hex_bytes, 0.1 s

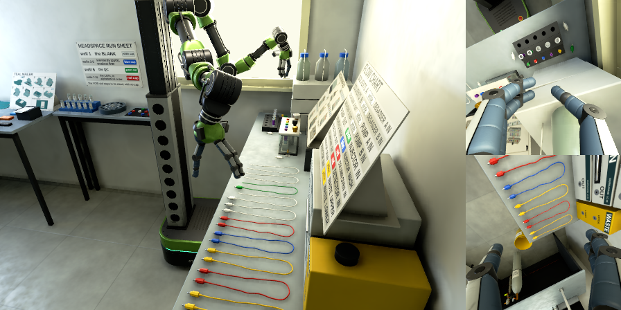R -61 435 719, 13 95 -29, 86 -26 -45, 126, tips 0 -75 146, 12 74 147, -12 74 147. L 300 428 1825, 2 100 -7, 63 4 78, 24, tips 0 21 145, 12 -20 147, -12 -20 147. Base. Camera 757, -2 47 88, 100 3 0

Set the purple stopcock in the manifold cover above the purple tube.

8008008008008008000008008008008008008008008008008468359518127E77BCCDF800800800800800800800800800800800800
